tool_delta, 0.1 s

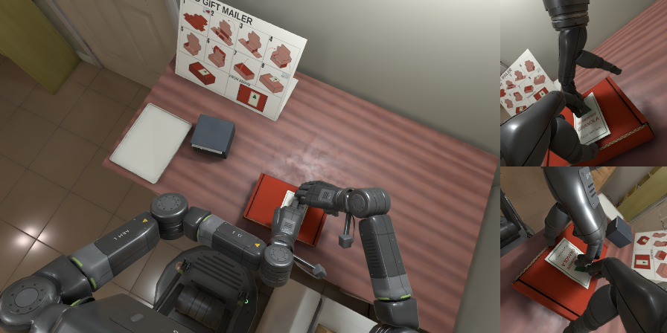R 206 888 143, 15 99 -2, -91 14 39, 96, tips 15 -12 123, 21 105 124, 4 107 125, -13 107 121, -29 105 102. L 126 888 97, 5 99 13, -35 14 -93, 55, tips 15 -12 124, 24 -82 125, 7 -82 125, -10 -40 66, -21 -39 60. Base. Camera 1870, 1 96 29, 100 -1 0

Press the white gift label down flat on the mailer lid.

R501500508503501500500t500500501i500500500m498504500r500500500l500500500 L495505501497500502508t500505500i500494500m500494500r500500499l500500500 B500500500
